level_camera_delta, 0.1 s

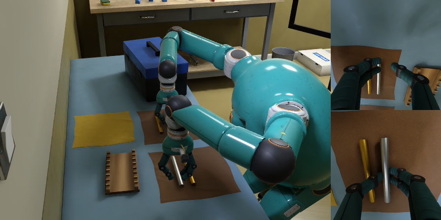R 5 770 1220, 0 100 0, 98 0 19, 10, tips 0 -14 145, 12 14 146, -12 14 146. L 33 698 796, 0 100 0, -98 0 -19, 21, tips 0 20 146, 12 -18 146, -12 -18 147. Base. Camera 788, 0 51 86, 100 0 0

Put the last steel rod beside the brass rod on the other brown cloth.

R500500500500500500490t500511495i500491496m500490496 L500500500500500500501t500500500i500500500m500500500
